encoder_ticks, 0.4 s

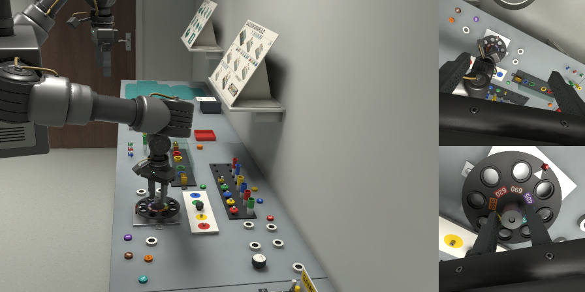R joints 78 1 -108 85 -71 -11 138, 467 -21 69, 1 0 -100, -59 81 0, 37. L joints 138 12 -85 125 -69 45 -146, 312 52 503, 0 0 -100, 0 100 0, 110. Torso joints 886. Base. Camera 88 -1243 808, 40 83 -39, 91 -41 7
2934,2062,824,3013,1238,1925,3616,37,3615,2184,1076,3472,1260,2563,387,110,886,0,0,2048

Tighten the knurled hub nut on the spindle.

2988,2043,732,3031,1322,1979,3072,37,3615,2183,1076,3472,1260,2563,387,110,886,0,0,2048
